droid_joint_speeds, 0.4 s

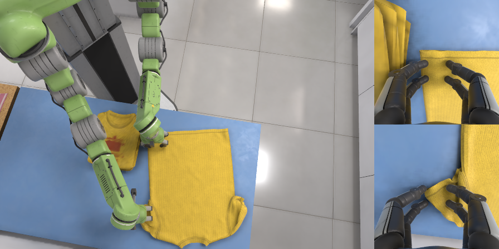R joints 16 8 59 29 40 -117 -26, 562 -332 816, 0 0 -100, 64 76 0, 38, tips 18 -27 146, 18 27 146, -18 27 146, -18 -27 147. L joints -43 -19 74 44 43 -124 -44, 381 -86 816, 0 0 -100, 65 76 0, 33, tips 19 25 147, 18 -24 146, -18 -24 147, -18 25 146. Torso joints 689. Base. Camera 696 -181 2000, -22 20 -95, 68 73 -1

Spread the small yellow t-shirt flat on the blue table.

[0.00, 0.01, -0.01, -0.01, -0.01, 0.01, 0.00, 0.69, 0.000, 0.000, 0.000, 0.000, 0.000, 0.000, 0.000, 0.000, 0.000, 0.000, 0.000, 0.000, 0.02, 0.01, -0.01, 0.00, 0.00, 0.00, -0.02, 0.72, -0.003, 0.001, 0.002, 0.000, -0.002, 0.001, 0.000, -0.002, -0.002, 0.000, 0.002, 0.003, 0.000, 0.000, 0.000, 0.000]
